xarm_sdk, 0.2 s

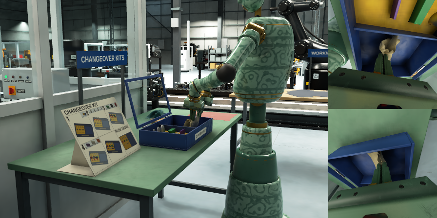R 343 102 104, 23 23 -95, -97 14 -20, 3. L 356 218 104, 15 -27 -95, 97 -14 19, 2. Base. Camera -92 2100 504, 31 -93 -17, -95 -31 -1
right.set_servo_cartesian([343.0, 102.1, 104.1, -168.2, 14.7, -95.1])
right.set_gripper_position(23)
left.set_servo_cartesian([356.2, 217.6, 104.2, 168.6, 14.1, 78.7])
left.set_gripper_position(14)
base.move(0.0, 0.0, 0.0)

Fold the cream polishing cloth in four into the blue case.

right.set_servo_cartesian([326.7, 103.7, 85.9, -172.8, 14.9, -96.3])
right.set_gripper_position(12)
left.set_servo_cartesian([339.7, 220.2, 85.9, 173.2, 14.3, 79.9])
left.set_gripper_position(15)
base.move(-0.1, -0.2, 0.0)
